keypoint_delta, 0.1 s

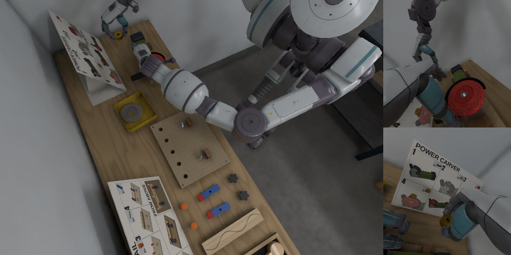R -360 830 864, -2 100 0, -97 -2 -24, 32, tips 21 32 153, 33 83 154, 9 84 153. L -227 884 739, -17 94 31, 51 35 -78, 119, tips 21 14 152, 30 -130 153, 6 -130 154. Base. Camera 1868, 1 92 39, 100 -1 0

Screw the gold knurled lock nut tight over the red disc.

R500500500486499496515499503t504527492i497488497m500485495 Lt501500500i499499499m500500500 B500500500
